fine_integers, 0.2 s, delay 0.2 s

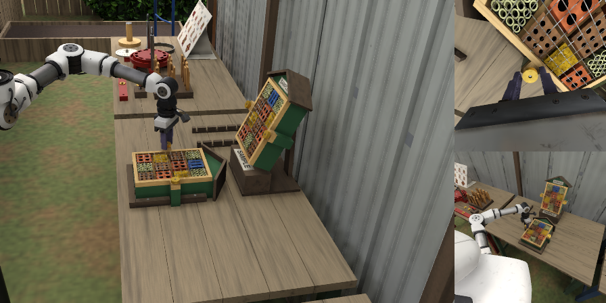R 777 -80 865, 0 1 -100, -82 -58 0, 37. Base. Camera 37 -1408 1730, 53 68 -51, 81 -58 6
77652,-7972,86538,-27855,14408,23,3702,0,0,0

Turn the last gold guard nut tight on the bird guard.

77671,-7960,86512,-31397,-646,24,3702,5,2,0
